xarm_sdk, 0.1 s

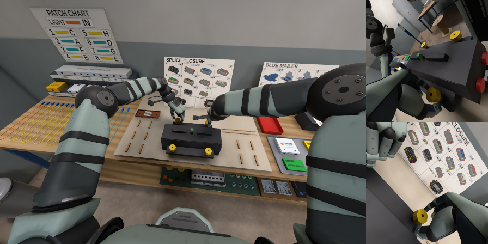R 562 -82 103, -1 0 -100, 100 -5 -1, 20, tips 13 17 104, 13 63 105, 6 36 62, -8 34 55. L 566 81 103, 1 -1 -100, 43 90 0, 21, tips 12 -16 104, 12 -62 105, 6 -36 62, -9 -34 55. Base. Head 6 49. Camera 133 8 586, 65 7 -75, 10 -99 0
right.set_servo_cartesian([561.8, -82.1, 102.6, -179.7, 0.0, 87.4])
right.set_gripper_position(215)
right.move_thumb(12.6, 16.6, 103.9)
right.move_index(12.8, 62.7, 105.4)
right.move_middle(5.6, 36.3, 62.2)
right.move_ring(-8.1, 34.1, 55.4)
left.set_servo_cartesian([566.3, 81.3, 103.3, -179.8, 0.7, 154.5])
left.set_gripper_position(222)
left.move_thumb(12.0, -15.6, 104.3)
left.move_index(12.4, -62.0, 105.0)
left.move_middle(5.6, -36.4, 62.1)
left.move_ring(-8.6, -33.9, 55.1)
base.move(0.0, 0.0, 0.0)
head.move(5.9, 48.8)

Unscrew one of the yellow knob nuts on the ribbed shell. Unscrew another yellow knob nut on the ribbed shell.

right.set_servo_cartesian([562.1, -80.7, 101.8, -180.3, 0.3, 64.4])
right.set_gripper_position(218)
right.move_thumb(12.7, 16.3, 103.9)
right.move_index(12.8, 62.1, 105.4)
right.move_middle(5.6, 36.4, 62.6)
right.move_ring(-8.1, 34.1, 55.5)
left.set_servo_cartesian([565.5, 80.3, 102.5, -180.1, 0.4, 131.5])
left.set_gripper_position(223)
left.move_thumb(11.9, -15.7, 104.3)
left.move_index(12.3, -61.9, 105.0)
left.move_middle(5.6, -36.6, 61.5)
left.move_ring(-8.6, -33.9, 55.2)
base.move(0.1, 0.0, 0.0)
